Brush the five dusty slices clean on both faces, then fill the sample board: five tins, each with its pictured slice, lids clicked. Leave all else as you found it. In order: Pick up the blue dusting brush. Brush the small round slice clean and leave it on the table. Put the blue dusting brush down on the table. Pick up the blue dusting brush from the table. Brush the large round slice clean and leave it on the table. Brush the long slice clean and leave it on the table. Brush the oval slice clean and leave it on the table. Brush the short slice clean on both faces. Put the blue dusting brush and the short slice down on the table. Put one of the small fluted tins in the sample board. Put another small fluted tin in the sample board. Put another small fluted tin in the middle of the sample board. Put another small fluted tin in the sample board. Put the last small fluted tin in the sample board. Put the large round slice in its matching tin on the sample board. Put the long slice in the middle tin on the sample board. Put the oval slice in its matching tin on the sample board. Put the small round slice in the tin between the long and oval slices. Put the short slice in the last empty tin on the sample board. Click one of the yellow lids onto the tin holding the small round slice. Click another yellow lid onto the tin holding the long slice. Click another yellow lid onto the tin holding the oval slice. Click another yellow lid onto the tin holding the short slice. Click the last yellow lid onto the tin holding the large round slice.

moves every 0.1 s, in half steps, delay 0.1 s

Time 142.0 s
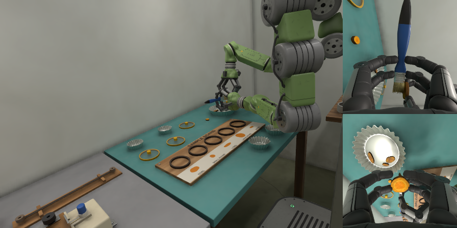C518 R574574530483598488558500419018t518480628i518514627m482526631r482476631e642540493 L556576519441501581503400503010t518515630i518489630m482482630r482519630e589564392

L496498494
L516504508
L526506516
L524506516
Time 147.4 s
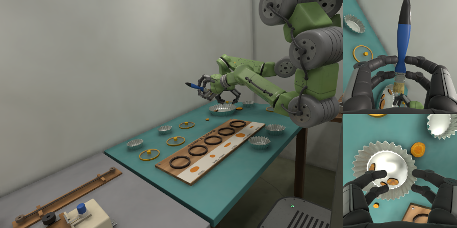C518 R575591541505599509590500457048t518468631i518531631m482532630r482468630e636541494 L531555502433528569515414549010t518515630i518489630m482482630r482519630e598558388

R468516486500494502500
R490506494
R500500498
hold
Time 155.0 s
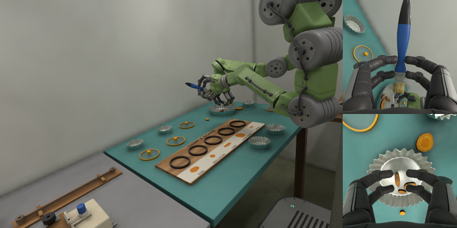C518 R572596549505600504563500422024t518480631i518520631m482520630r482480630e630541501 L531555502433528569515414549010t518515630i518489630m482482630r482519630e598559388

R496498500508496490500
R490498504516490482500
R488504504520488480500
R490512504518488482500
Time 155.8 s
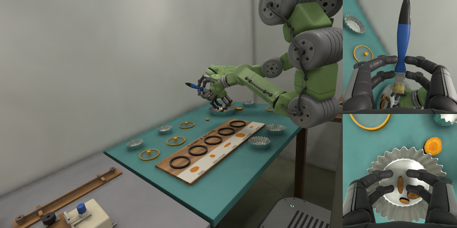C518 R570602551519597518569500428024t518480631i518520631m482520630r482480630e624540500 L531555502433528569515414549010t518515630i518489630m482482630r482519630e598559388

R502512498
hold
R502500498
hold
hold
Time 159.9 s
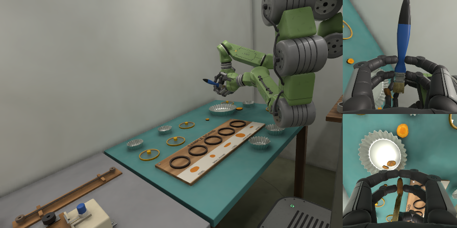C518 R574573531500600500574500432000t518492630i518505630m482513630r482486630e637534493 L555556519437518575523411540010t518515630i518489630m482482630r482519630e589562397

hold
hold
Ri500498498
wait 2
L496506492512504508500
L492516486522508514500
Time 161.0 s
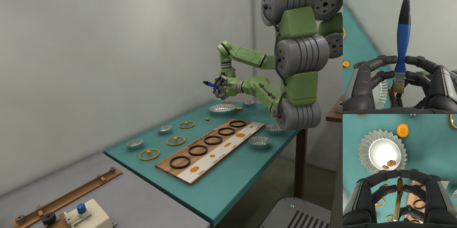C518 R574574531500600500574500432000t518492630i518505630m482513630r482486630e637534493 L555559519439506579530410530010t518515630i518489630m482482630r482519630e589562392

L500498496
L506500504
L504500500
L496498494
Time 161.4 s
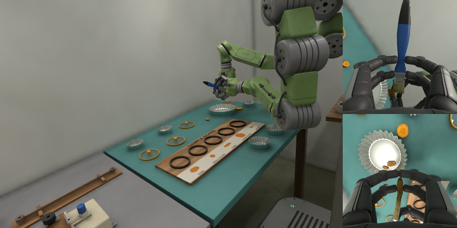C518 R574574531500600500574500432000t518492630i518505630m482513630r482486631e637534493 L555559519439506579530410530010t518515630i518489630m482482630r482519630e589562392

L500498496
L506500504
L504500500
L496498494
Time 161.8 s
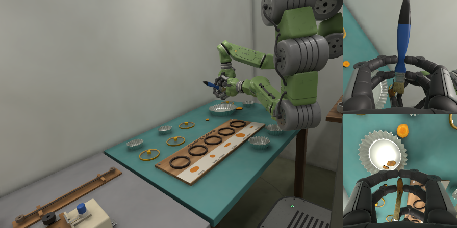C518 R574574531500600500574500432000t518492630i518505630m482513630r482486631e637534493 L555559519439506579530410530010t518515630i518489630m482482630r482519630e589562392

L500498496
L506500504
L504500500
L496498494
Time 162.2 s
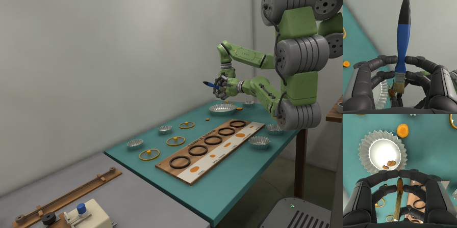C518 R574574531500600500574500432000t518492630i518505630m482513630r482486631e637534493 L555559519439506579530410530010t518515630i518489630m482482630r482519630e589562392

L500498496
L506500504
L504498502
L496498494
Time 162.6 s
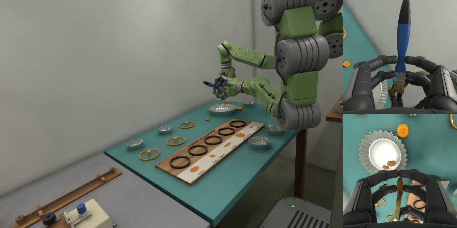C518 R574574531500600500574500432000t518492630i518505630m482513630r482486631e637534493 L555559519439506579530410530010t518515630i518489630m482482630r482519630e589562392

L500498496
L506500504
L504498500
L496498494
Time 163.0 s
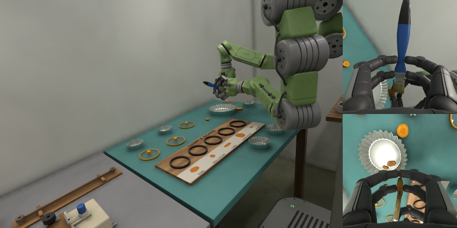C518 R574574531500600500574500432000t518492630i518505630m482513630r482486631e637534493 L555559519439506579530410530010t518515630i518489630m482482630r482519630e589562392

L500498496
L506500504
L504500500
L498498494
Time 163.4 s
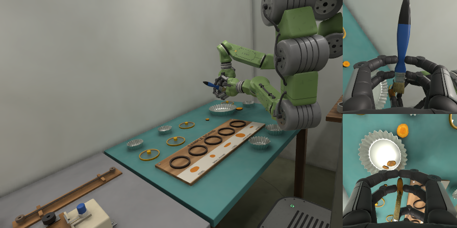C518 R574574531500600500574500432000t518492630i518505630m482513630r482486631e637534493 L555559519439506579530410530010t518515630i518489630m482482630r482519630e589562392

Rt500501499 L500498496
L506500504
L502500502
L496498494
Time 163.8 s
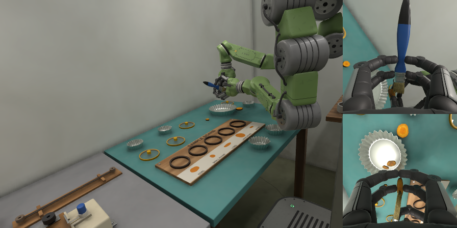C518 R574574531500600500574500432000t518492630i518505630m482513630r482486631e637534493 L555559519439506579530410530010t518515630i518489630m482482630r482519630e589562392

L500498496
L506500504
L504498500
L498496494
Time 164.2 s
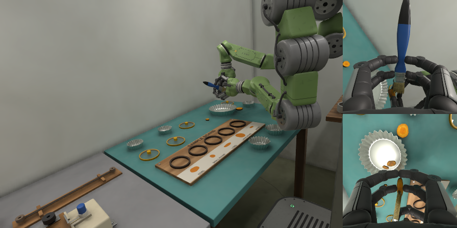C518 R574574531500600500574500432000t518492630i518505630m482513630r482486631e637534493 L555559519439506579530410530010t518515630i518489630m482482630r482519630e589562392

L500498496
L506502504
L502500500
L496496494
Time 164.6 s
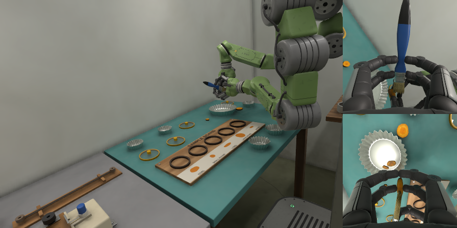C518 R574574531500600500574500432000t518492630i518505630m482513630r482486631e637534493 L555559519439506579530410530010t518515630i518489630m482482630r482519630e589562392

L500498496
L508500504
L504500502
L496498494
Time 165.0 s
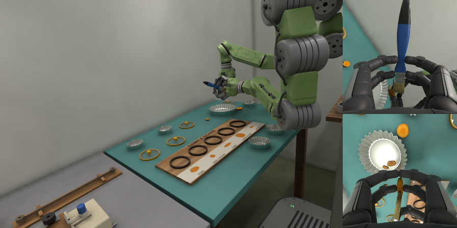C518 R574574531500600500574500432000t518492630i518505630m482513630r482486631e637534493 L555559519439506579530410530010t518515630i518489630m482482630r482519630e589562392

L500498496
L506500504
L502500500
L496498494
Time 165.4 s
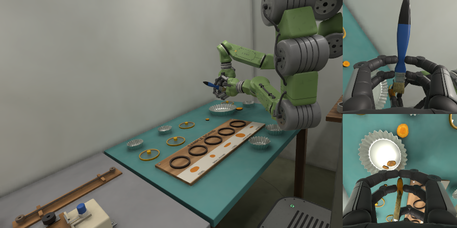C518 R574574531500600500574500432000t518492630i518505630m482513630r482486631e637534493 L555559519439506579530410530010t518515630i518489630m482482630r482519630e589562392

L500498496
L506500504
L504498500
L496494494
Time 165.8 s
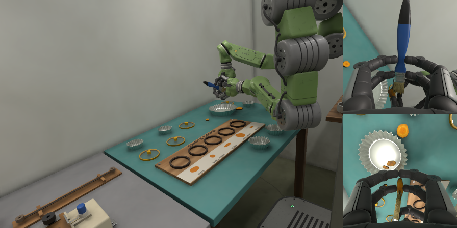C518 R574574531500600500574500432000t518492630i518505630m482513630r482486631e637534493 L555559519439506579530410530010t518515630i518489630m482482630r482519630e589562392

L496486500490494494500
L502480510482488488500
L506484510484492488500
L506494504
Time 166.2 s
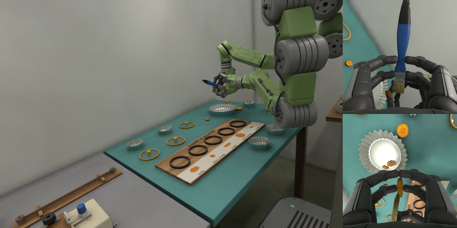C518 R574574531500600500574500432000t518492630i518505630m482513630r482486631e637534493 L554556519436515575524411538010t518515630i518489630m482482630r482519630e589562396

hold
Li499510494m499508496r499490496
L496500494502500502500
L476508478514504504500
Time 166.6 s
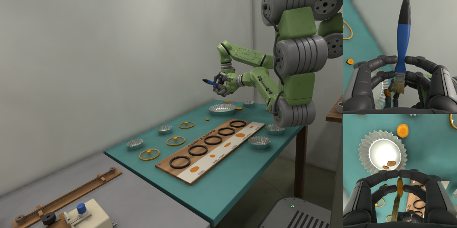C518 R574574531500600500574500432000t518492630i518505630m482513630r482486631e637534493 L555556520436517575522411540010t518515630i518489630m482482630r482519630e589562398

L458520463528508504500
L464548462534506488500
L480572472532502470500
L490580484530500462500
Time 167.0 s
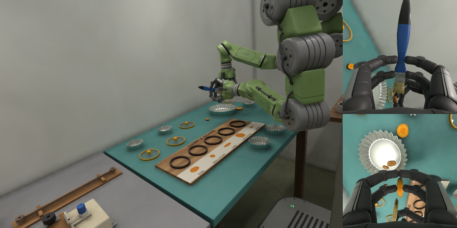C518 R574574531500600500574500432000t518492630i518505630m482513630r482486631e637534493 L548563513439506579519404522010t518515630i518489630m482482630r482519630e592561388

L498570494526498466500
L518546506516498478500
L536522520
L540506528
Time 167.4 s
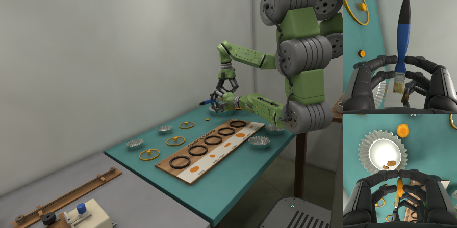C518 R574574531500600500574500432000t518492630i518505630m482513630r482486631e637534493 L549575513440506580500400507010t518515630i518489630m482482630r482519630e592562387

L532498526
L510492506
L490490488t500495497i499510494m499508496r499490496
L496496494i499510494m499508496r499491496
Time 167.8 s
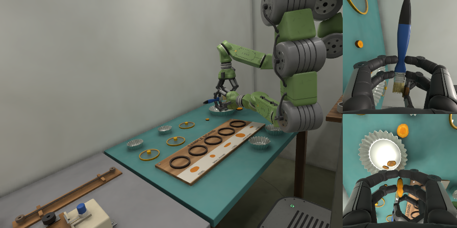C518 R574574531500600500574500432000t518492630i518505630m482513630r482486630e637534493 L553575517440506580500400507010t518515630i518489630m482482630r482519630e589563391

L512502510i499510494m499508496r499491496
L506500504i499510494m499508496r499491496
L490494488i499510494m499508496r499491496
L498496494i499510494m499508496r499491496
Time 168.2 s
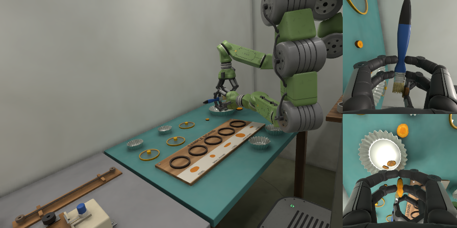C518 R574574531500600500574500432000t518492630i518505630m482513630r482486630e637534493 L553575517440506580500400507010t518515630i518489630m482482630r482519630e590563391

L512502508i499510494m499508496r499491496
L506500502i499510494m499508496r499491496
L490494488i499510494m499508496r499491496
L498496496i499510494m499508496r499491496
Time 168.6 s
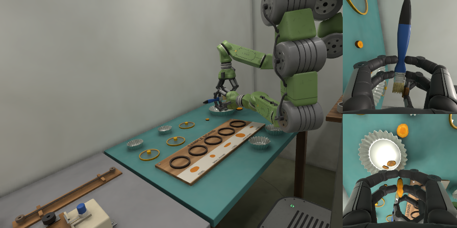C518 R574574531500600500574500432000t518492630i518505630m482513630r482486630e637534493 L553575517440506580500400507010t518515630i518489630m482482630r482519630e590563391

L512502510i499510494m499509496r499491496
L506500502i499510494m499508496r499491496
L490494488i499510494m499508496r499491496
L498498496i499510494m499508496r499491496
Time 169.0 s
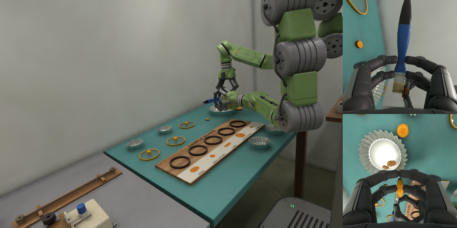C518 R574574531500600500574500432000t518492630i518505630m482513630r482486630e637534493 L553575517440506580500400507010t518515630i518489630m482482630r482519630e590563391

L512504510502500498500i499510494m499509496r499491496
L506500502i499510494m499508496r499491496
L490494486i499510494m499508496r499491496
L498496494i499510494m499509496r499491496
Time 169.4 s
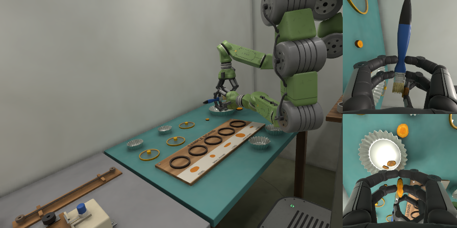C518 R574574531500600500574500432000t518492630i518505630m482513630r482486630e637534493 L553575517440506580499400507010t518515630i518489630m482482630r482519630e590563391

L512502510i499510494m499509496r499491496
Ri500497499 L506500504i499510494m499509496r499491496
L490494488i499510494m499508496r499491496
L498496496i499510494m499509496r499491496
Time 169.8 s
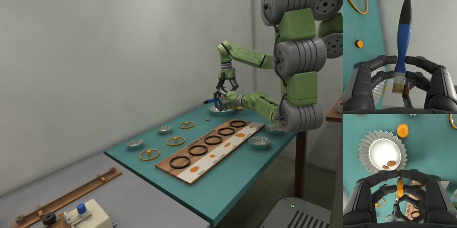C518 R574574531500600500574500432000t518491630i518504630m482513630r482486630e637534493 L553575517440506580499400507010t518515630i518489630m482482630r482519630e590563391

L512502510i499510494m499509496r499491496
L506500502i499510494m499509496r499491496
L488498484498500498500i499510494m499508496r499491496
L484518480488498488500i499510494m499509496r499491496
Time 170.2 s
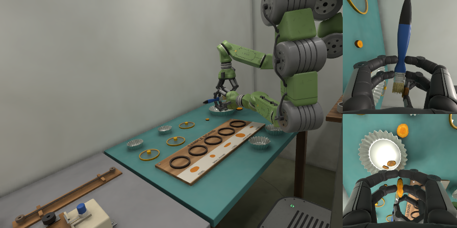C518 R574574531500600500574500432000t518491630i518504630m482513630r482486630e637534493 L553575517440506580499400507010t518515630i518489630m482482630r482519630e590563391

L492540486480498478500i499510494m499508496r499491496
L500536494484500482500i499510494m499508496r499491496
L502520496492500490500i499510494m499508496r499491496
L500506498496500496500i499510494m499508496r499491496
